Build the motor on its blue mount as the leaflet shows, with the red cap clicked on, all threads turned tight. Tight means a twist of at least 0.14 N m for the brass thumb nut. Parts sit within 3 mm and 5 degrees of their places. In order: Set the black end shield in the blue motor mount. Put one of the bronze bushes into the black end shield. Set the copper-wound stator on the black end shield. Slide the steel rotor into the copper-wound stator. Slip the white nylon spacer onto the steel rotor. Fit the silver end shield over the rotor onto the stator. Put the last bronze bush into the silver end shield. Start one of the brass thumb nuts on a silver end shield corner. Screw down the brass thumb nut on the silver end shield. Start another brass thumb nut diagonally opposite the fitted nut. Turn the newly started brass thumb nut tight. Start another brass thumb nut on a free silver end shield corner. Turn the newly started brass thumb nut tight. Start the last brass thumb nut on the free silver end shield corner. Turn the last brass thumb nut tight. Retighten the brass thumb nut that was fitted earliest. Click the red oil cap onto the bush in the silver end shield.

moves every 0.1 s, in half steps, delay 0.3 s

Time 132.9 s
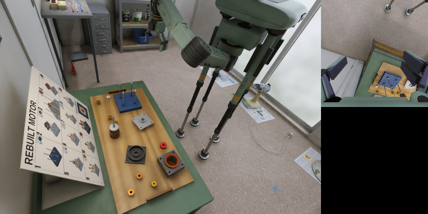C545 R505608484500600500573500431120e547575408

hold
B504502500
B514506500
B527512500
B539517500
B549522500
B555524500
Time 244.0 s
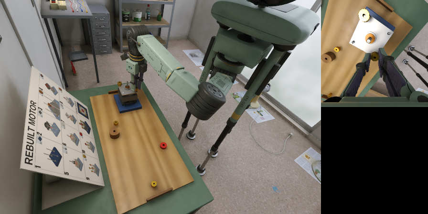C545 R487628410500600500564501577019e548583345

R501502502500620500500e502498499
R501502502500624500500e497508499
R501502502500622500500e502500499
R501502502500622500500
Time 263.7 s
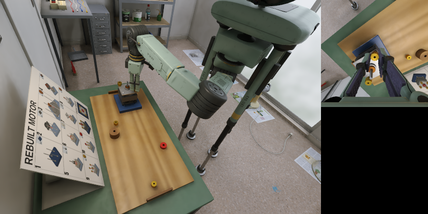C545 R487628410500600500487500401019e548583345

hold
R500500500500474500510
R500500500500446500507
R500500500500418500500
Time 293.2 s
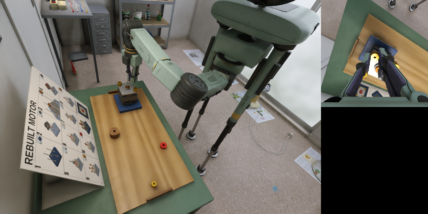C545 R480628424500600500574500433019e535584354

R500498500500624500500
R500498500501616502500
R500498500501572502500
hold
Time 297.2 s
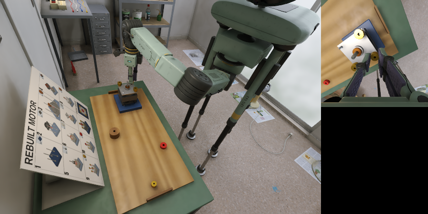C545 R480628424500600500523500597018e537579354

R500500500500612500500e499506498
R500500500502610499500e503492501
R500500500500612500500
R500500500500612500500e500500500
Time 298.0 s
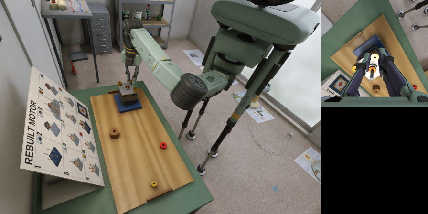C545 R480628424500600500596500471018e535584354

R500500500498610501500e498502501
R500500500498610501500e501492502
R500500500500610500500
R499498498500610500500
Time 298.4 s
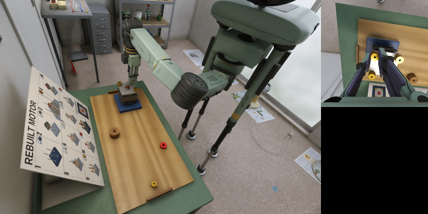C545 R480628424500600501545501411018e535584354

R499498498500606500500
R500498500500564500500
R500498500498522501500
R499498498498504501500
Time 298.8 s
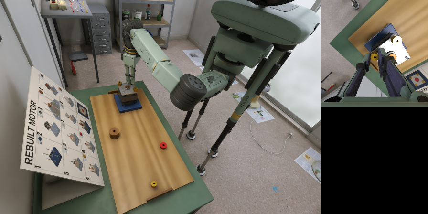C545 R481628424500600500466500406018e534586354

hold
hold
R499498498500476500510
R499498498500446500507
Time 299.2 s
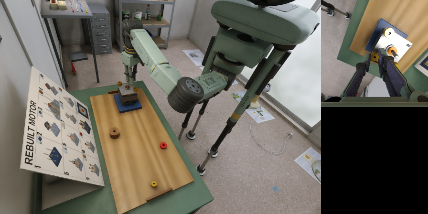C545 R481628424500600500441500419018e533588354

R500500500500414500500
R499500503500392500500e513462501
R498500501500380500500
R499500498500378500500
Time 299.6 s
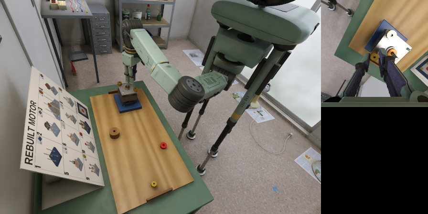C545 R480627424500600500456500410024e534586354

R500500500500376500500
R500500500501376502500
R500500500501378502500e507488500
R499500498500376500500
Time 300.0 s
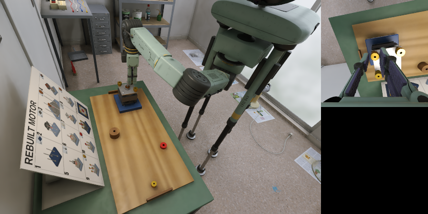C545 R480628424500600500537500407026e536579355

R500500500500378500500e497506499
R500498500500378500500
R500500500500378500500e498510497
R500500500500378500500
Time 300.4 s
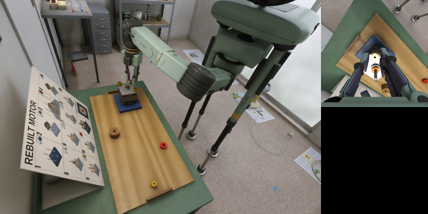C545 R480628424500600500596500472026e538573355

R500502500500376500500e499506498
R502500499500378500500e502500499
R500500500501376502500e498510497
R500498500500384500500
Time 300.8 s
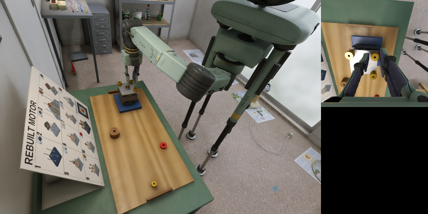C545 R480627424500600500588500548026e538574355

R500500500500426500500e503492501
hold
R500500500500496500500
R500500500
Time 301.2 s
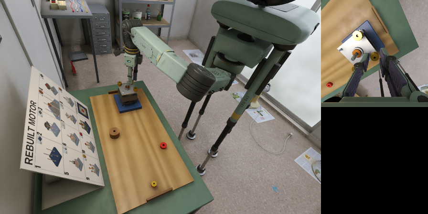C545 R480628424500600500509500600026e538574355

R500500500500504500486
R500500500500524500500
R500500500500550500500
R500500500500578500500
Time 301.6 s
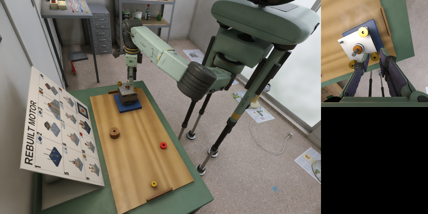C545 R480627424500600500496500600026e539573355

R500500500500598500500
R500500500500606500500
R500500500500610500504
R500500500500608500500
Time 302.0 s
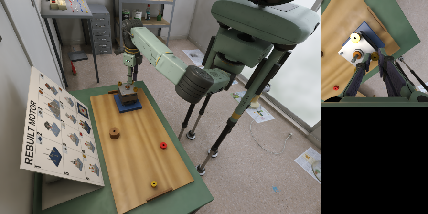C545 R480628424500600500530500595019e537576355

R500500500500610500500e498504501
R500500500500608500500
R499500498500610500500e502500499
R499500498500612500500e501494502
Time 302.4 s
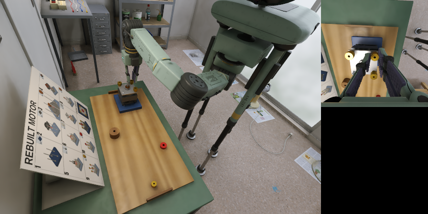C545 R480628424500600500593500537019e535583354

R500500500500610500500
R497500499498608501500e499494503
R497500499498608501500
R497500499500608500500e498502501
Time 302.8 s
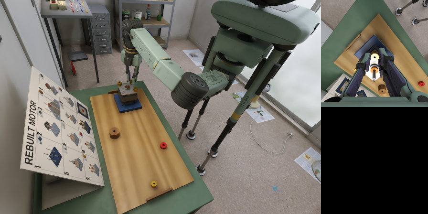C545 R480628424500600501591500458018e535583354

R497500499500608500500e503492501
R498500501500608500500
R498500501499610503500
R498500501501608502500e502498499
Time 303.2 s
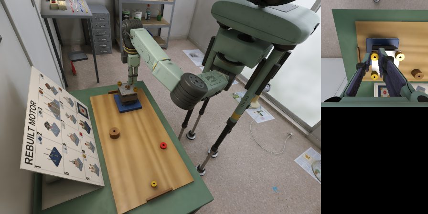C545 R480628424501600500534500406019e535584354

R498500501500600500500
R498500501500568500500e500498500
hold
hold
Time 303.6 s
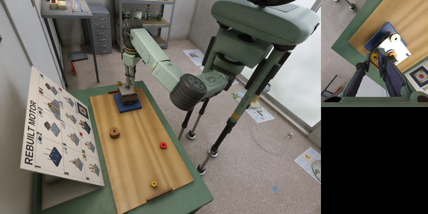C545 R481628424500600500457500410019e535584354

hold
R498500501501474502510
R498500501501446502507
R498500501500418500500
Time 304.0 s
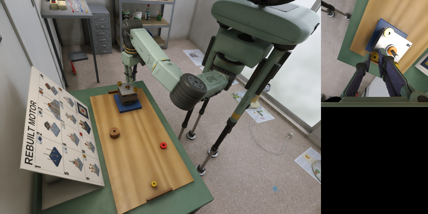C545 R481628424501600500440500420018e534584354

R500498500500400500500
R500498500500390500500
R499500498500386500500
R500500500500388500500
